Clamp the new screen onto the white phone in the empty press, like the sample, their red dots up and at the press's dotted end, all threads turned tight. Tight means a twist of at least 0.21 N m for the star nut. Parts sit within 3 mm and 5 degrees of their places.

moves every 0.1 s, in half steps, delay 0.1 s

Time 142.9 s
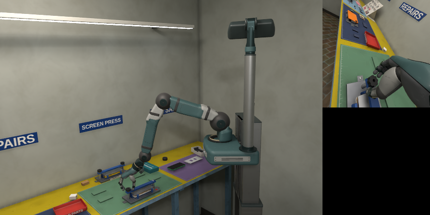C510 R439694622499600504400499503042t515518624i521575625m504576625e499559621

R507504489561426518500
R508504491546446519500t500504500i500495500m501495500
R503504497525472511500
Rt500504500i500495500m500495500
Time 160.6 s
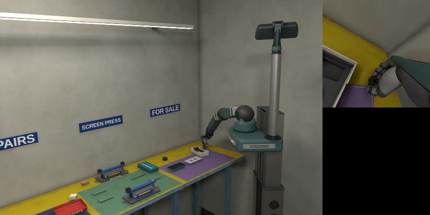C510 R593711839500600501483499599026t515524624i521566626m504565625e613609739

Rt501509498i500495498m500498499
Rt501515496i500491497m500497498
R500498500t501512498i500493498
R500486500t501512498i499492498
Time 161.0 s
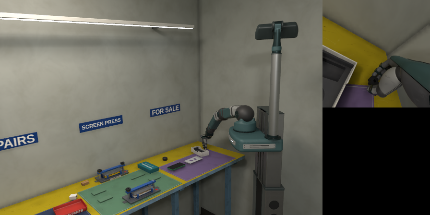C510 R593711839500600501483499599024t515525624i521565625m504564625e613609739

R500472500502500501500m500496499
R500452500511500501500t501512497i499491498
R501440496518500503500
R501438496526500505500
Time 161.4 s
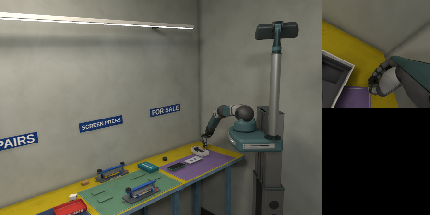C510 R593706840499600504484496599024t515526624i521565625m504564625e613601740

R502444493533500507500t501513497
R502450493537500505500t501514497i500490497m500496498
R500452494537500505500t501515496i500489497m500495498
R500454494537500505500
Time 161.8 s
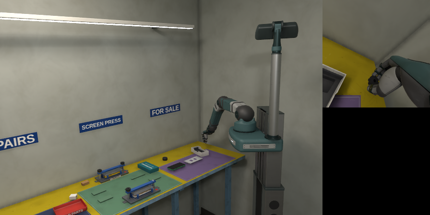C510 R593694839496596526484473595024t515526624i521565626m504564625e613585740

R500452494538500507500
R501460496533500505500
R501470498525500505500t501515496
R499484498513500502500
